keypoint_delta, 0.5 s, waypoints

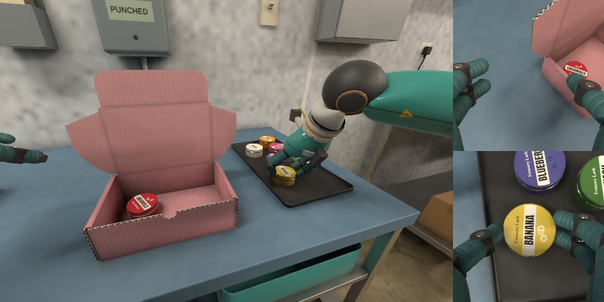R 144 227 374, -12 86 50, 97 0 23, 50, tips 0 -34 146, 12 33 147, -12 33 147. L -302 105 226, 33 57 75, 92 0 -40, 79, tips 0 49 145, 12 -48 147, -12 -48 147. Base. Head -17 25. Camera 262, 0 42 91, 100 0 0

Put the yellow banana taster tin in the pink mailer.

R500504500518499505482499496t500514497i500489498m500488498 L500499500500501500500501500t500500500i500500500m500500500 B500500500
